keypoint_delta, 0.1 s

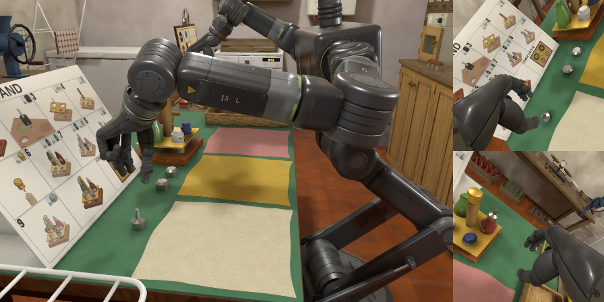R -85 193 1144, 0 100 0, -99 0 14, 46, tips 15 16 124, 24 77 126, 6 77 125, -10 40 66, -22 39 59. L -167 274 607, 1 100 0, 75 0 -66, 40, tips 15 -19 125, 23 -75 126, 6 -75 125, -10 -40 66, -21 -39 60. Base. Camera 385, 0 36 93, 100 0 0

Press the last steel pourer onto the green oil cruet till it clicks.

R500500500504500499495500501t500500500i500500500m500500500r500501500l501501499 L498527492503500499493499501t500500500i500500500m500500500r500500500l501500499
